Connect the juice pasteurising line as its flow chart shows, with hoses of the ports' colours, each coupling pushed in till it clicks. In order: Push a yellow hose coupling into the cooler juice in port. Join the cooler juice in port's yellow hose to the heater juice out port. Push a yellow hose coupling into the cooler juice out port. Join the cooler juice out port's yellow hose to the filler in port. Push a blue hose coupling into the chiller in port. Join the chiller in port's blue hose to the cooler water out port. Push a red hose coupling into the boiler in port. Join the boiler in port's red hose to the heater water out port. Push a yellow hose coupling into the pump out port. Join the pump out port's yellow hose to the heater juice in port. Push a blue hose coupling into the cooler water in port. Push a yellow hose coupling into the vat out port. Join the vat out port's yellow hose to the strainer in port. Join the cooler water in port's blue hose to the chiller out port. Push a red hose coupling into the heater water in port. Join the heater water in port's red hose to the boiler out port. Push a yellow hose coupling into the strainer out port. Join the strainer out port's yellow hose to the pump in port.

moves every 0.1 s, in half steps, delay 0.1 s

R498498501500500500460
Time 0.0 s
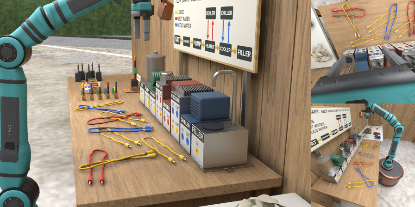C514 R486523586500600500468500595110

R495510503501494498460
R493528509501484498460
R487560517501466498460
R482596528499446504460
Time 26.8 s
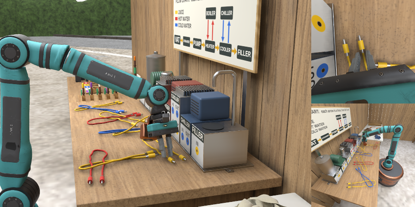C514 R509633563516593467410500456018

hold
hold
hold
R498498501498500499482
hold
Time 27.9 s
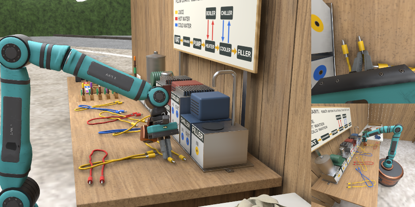C514 R509634563516593466410500456008

R496442513499486502500
R492422529499474504500
R485412552494452507500
R481414574491432510500
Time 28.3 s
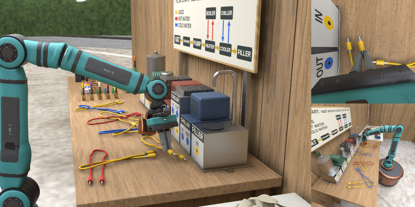C514 R509623567519593468417498445008

R479434592487414511500
R475452603487406511500
R476478608485402508500
R476496608484400506500
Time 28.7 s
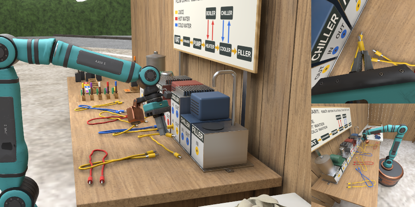C514 R505614582529592472454488412008

R477516606482400503500
R480528602483406501500
R490536589485420500500
R501538571490438499500
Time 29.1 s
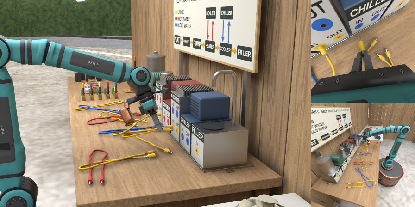C514 R502618599540590482505478403008

R512530547494460498500
R515518527
R511508511
hold
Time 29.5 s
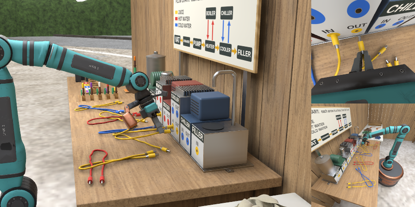C514 R505623605543589486522475406008

R502500501
hold
hold
hold
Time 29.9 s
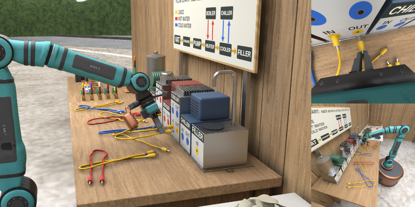C514 R505623605543589487522475406008

R504498501501498496500
R510500503502496492500
R515500504
R517500505502498494500
R517498505
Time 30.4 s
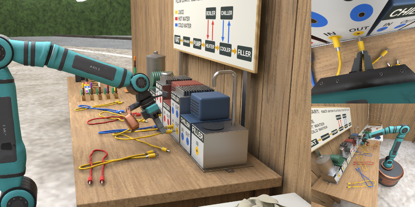C514 R507623606546588488523475406008

R513498504
R508498502
hold
hold
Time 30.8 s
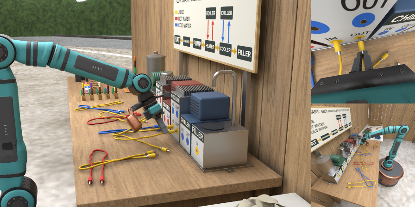C514 R509623607547588488522476406008

R510498503
R517498505
R525496507501498498500
R527498508501498496500
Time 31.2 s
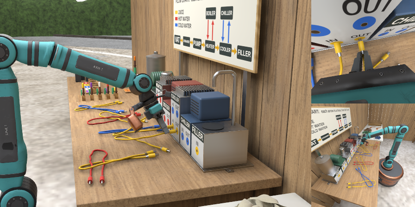C514 R510623607546588488522475406008

R529498508
R529500506
R523500506502498494500
hold
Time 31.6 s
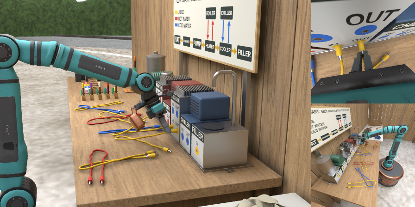C514 R512623607545588488523475406008

R515502504
R508502502502498494500
R500502500501500496500
R494502498
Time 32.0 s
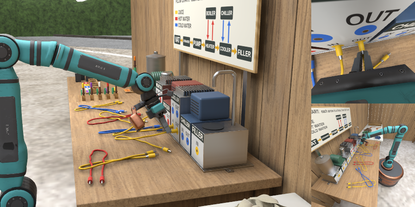C514 R512623607546588488523475406008

R494502498
R494502498
hold
hold
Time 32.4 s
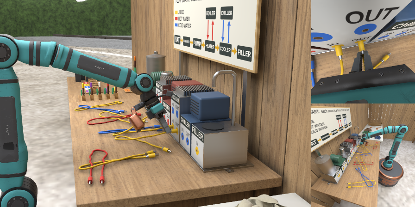C514 R512623607548587488522475406008

R498496499500500500500
hold
hold
R496496499
R498498499
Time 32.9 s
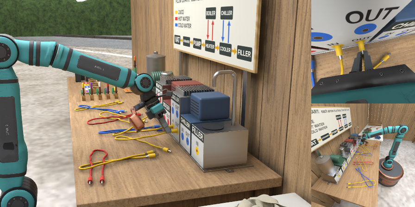C514 R512623607548587488522475406008

hold
hold
hold
R498498499500500500517
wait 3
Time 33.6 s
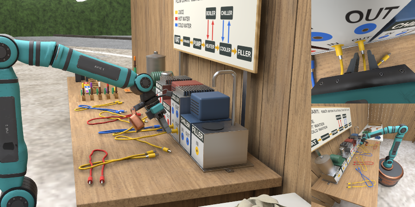C514 R512623607548587488522475406025

R496496499
R492488500
R486478498499500502500
R480462498501504502500
R475448493503514503500
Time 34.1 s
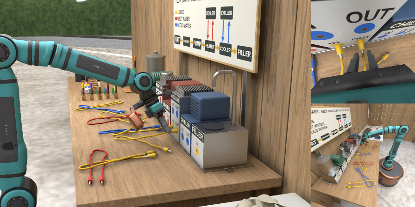C514 R510621607547587488522475406025

R472448482509538507500
R471456469514564508500
R471476455522592510500
R471498442528612510500
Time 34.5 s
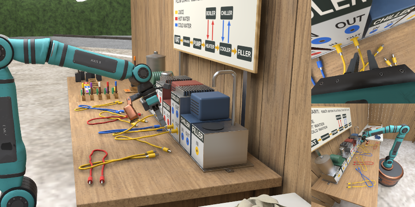C514 R506614604541590483500481402025

R472522438529618506500
R473542441528612504500
R478548452523588500500
R484544467517562499500
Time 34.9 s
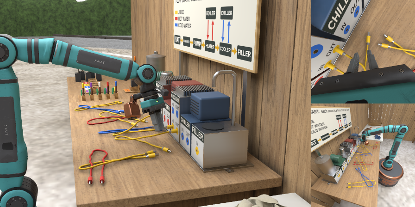C514 R502617595524594477442496419025

R488530482509534498500
hold
R497504497
R498498499500502500500
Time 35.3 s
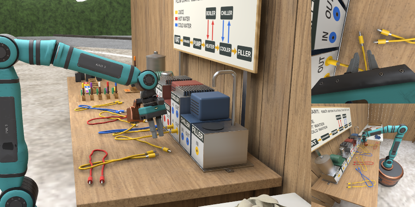C514 R500623591520595478426500433025

R498498499
hold
R498498499500500500493
R503508497
R509524490501502498500
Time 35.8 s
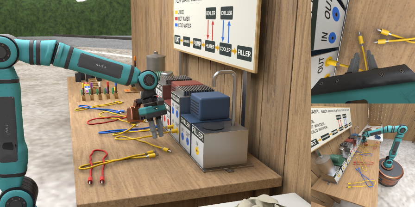C514 R500623591520595478426500433018

R514542485
R517550484499502498500
R514548485
R510540488
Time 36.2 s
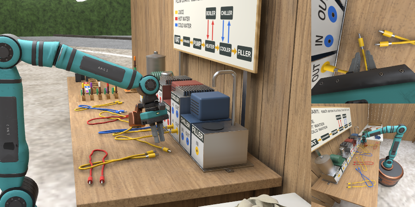C514 R503629589521595478425501434018

R505528491
hold
hold
hold
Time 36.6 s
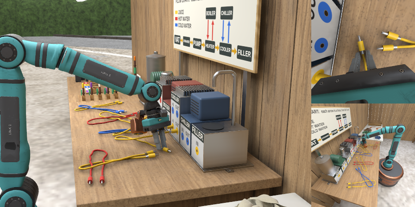C514 R504634588521595477425500434018

R498498499500500500482
hold
hold
hold
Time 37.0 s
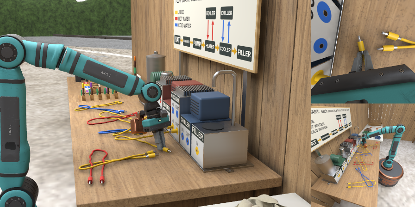C514 R504634588521595477425500434008

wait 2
R498486501500502500500
R494472498500504500500
R480452490500518500500
R462440481500534500500
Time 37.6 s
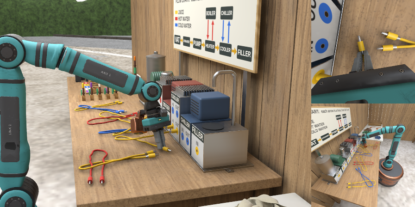C514 R504632588520595477424500435008

R440438469500556500500
R426442459500576500500
R424452454500590500500
R428462453499598502500
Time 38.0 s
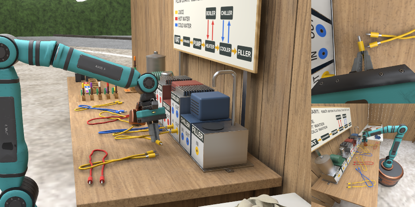C514 R495623582512595472407501463008

R436470455498600501500
R446474456498602501500
R456476459498602501500
R467480462500602500500
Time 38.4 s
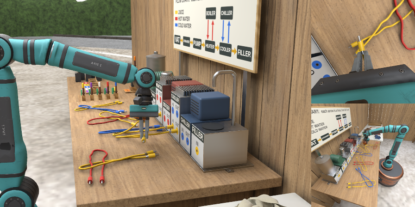C514 R485618576497595469401500511008

R479482465500602500500
R486484467500602500500
R496486470499602502500
R502488471499602502500
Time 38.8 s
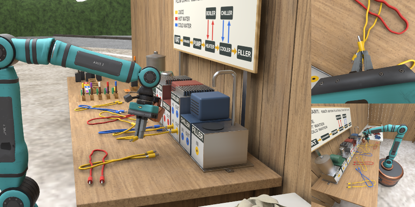C514 R481615569479595478428500569008

R508490473498602501500
R509490474498602499500
R512492472498602499500
R514494473500602500500
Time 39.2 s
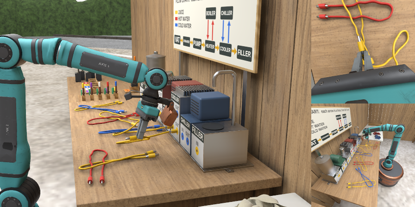C514 R483614565470595493478500598008

R517496476500602500500
R519498476500602500500
R521498477500602500500
R523498477500602500500
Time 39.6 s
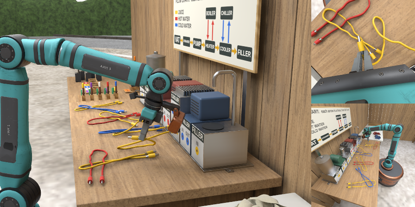C514 R485614561470595509528500596008

R525500478500602500500
R527502478500602500500
R529502479500602500500
R529502479500602500500
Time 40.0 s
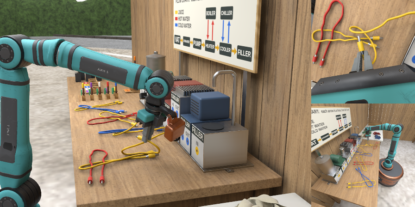C514 R490614557481595526581500559008

R533504480501602498500
R533504480501602498500
R536506481501602498500
R536508481500602500500
